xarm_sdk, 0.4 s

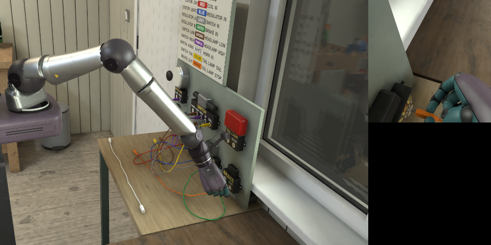R 606 -404 48, 53 24 -82, -10 -93 -34, 0, tips 15 36 108, 18 55 110, 7 44 63, -10 43 56, -22 42 51. Base. Camera -85 -1220 742, 49 78 -39, 86 -50 7
arm.set_servo_cartesian([606.4, -403.5, 47.7, -157.3, -27.7, -17.4])
arm.set_gripper_position(0)
arm.move_thumb(15.2, 35.8, 107.8)
arm.move_index(18.3, 55.3, 110.0)
arm.move_middle(6.6, 44.5, 63.3)
arm.move_ring(-10.4, 42.5, 56.4)
arm.move_little(-21.6, 41.6, 51.3)
base.move(0.0, 0.0, 0.0)

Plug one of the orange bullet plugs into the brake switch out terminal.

arm.set_servo_cartesian([618.6, -401.6, 51.0, -157.4, -28.2, -17.4])
arm.move_thumb(20.0, 58.9, 92.4)
arm.move_index(23.6, 32.9, 92.5)
arm.move_middle(6.6, 44.5, 62.7)
arm.move_ring(-10.4, 43.5, 55.7)
arm.move_little(-21.7, 41.6, 51.2)
base.move(0.2, 0.0, 0.0)
